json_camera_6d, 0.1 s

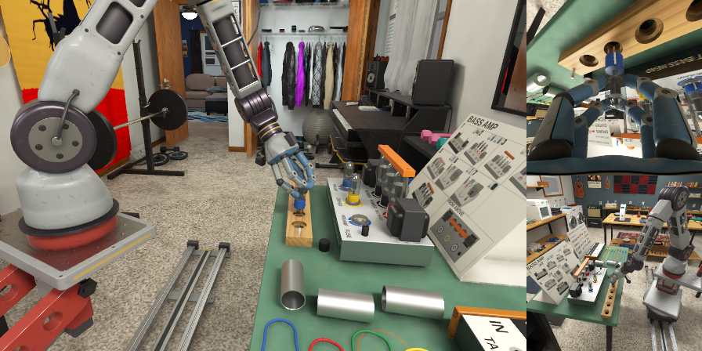R 102 31 780, 51 85 -10, 59 -26 76, 21, tips 18 -17 146, 18 20 147, -18 4 142, -18 -6 142. Camera 391, 1 -94 -34
{"arm": {"position": [0.102, 0.031, 0.780], "rotation": [-0.623, 0.448, 0.641, 0.594, -0.263, 0.760], "gripper": 0.021, "thumb": [0.018, -0.017, 0.146], "index": [0.018, 0.020, 0.147], "middle": [-0.018, 0.004, 0.142], "ring": [-0.018, -0.006, 0.142]}}

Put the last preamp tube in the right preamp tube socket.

{"arm": {"position": [0.102, 0.028, 0.778], "rotation": [-0.619, 0.446, 0.646, 0.601, -0.261, 0.755], "gripper": 0.006, "thumb": [0.018, 0.014, 0.130], "index": [0.018, -0.024, 0.120], "middle": [-0.018, -0.026, 0.121], "ring": [-0.018, 0.025, 0.121]}}
